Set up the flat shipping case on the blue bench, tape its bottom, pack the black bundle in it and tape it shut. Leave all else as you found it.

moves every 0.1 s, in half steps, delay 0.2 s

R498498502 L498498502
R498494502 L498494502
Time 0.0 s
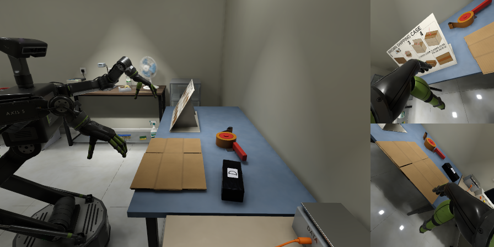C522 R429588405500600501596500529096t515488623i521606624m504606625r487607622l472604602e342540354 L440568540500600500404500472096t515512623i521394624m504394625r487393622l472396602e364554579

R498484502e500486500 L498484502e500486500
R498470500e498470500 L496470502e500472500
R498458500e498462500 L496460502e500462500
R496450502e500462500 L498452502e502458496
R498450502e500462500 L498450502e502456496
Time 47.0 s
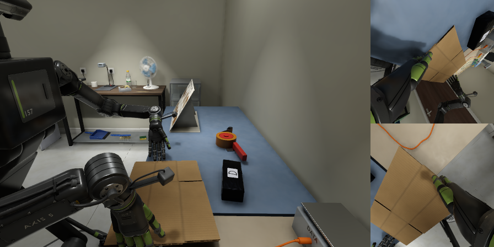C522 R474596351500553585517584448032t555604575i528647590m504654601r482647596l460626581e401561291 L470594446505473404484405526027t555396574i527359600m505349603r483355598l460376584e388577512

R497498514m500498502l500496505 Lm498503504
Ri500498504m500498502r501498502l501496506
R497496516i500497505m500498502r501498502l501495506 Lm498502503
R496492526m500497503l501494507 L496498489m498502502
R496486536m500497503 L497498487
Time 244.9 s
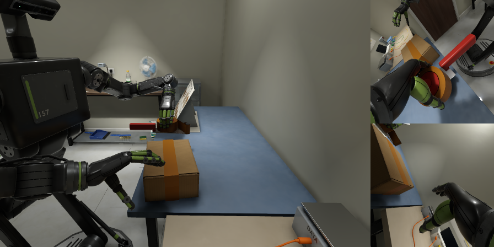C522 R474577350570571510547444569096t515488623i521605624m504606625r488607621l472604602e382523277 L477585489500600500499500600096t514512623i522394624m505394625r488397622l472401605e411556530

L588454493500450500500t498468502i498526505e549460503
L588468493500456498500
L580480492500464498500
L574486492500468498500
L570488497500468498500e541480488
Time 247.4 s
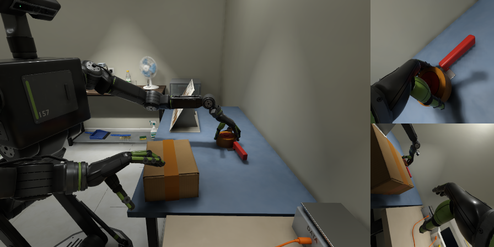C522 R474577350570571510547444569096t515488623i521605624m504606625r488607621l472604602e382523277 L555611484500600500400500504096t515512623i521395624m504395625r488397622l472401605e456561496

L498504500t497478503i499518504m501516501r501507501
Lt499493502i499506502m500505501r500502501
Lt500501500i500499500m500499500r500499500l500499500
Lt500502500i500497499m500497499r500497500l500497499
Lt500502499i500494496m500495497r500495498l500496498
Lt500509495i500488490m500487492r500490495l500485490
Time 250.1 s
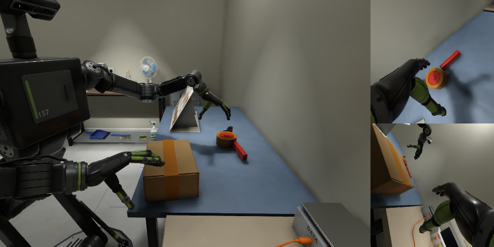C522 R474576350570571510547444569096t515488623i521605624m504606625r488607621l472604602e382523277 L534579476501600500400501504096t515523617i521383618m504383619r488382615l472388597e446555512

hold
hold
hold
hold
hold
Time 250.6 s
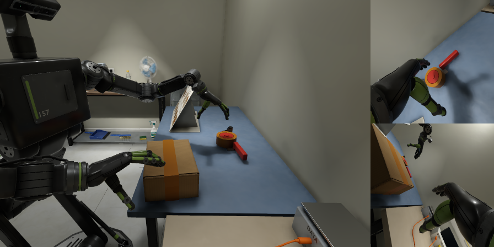C522 R474577350570571510547444569096t515488623i521605624m504606625r488607621l472604602e382523277 L534579476500600500400500504096t515523617i521383618m504383619r488382615l472388597e446555512

hold
hold
hold
hold
hold
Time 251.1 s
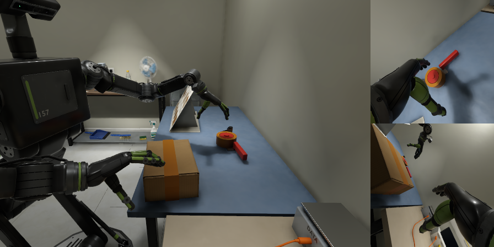C522 R474577350570571510547444569096t515488623i521605624m504606625r488607621l472604602e382523277 L534579476500600500400500504096t515523617i521383618m504383619r488382615l472388597e446555512

hold
hold
hold
hold
hold
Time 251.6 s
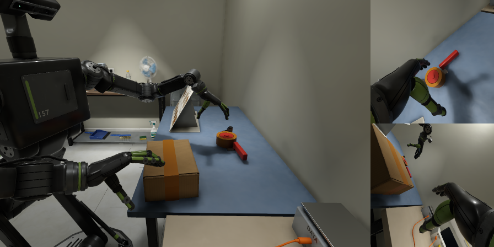C522 R474577350570571510547444569096t515488623i521605624m504606625r488607621l472604602e382523277 L534579476500600500400500504096t515523617i521383618m504383619r488382615l472388597e446555512

done
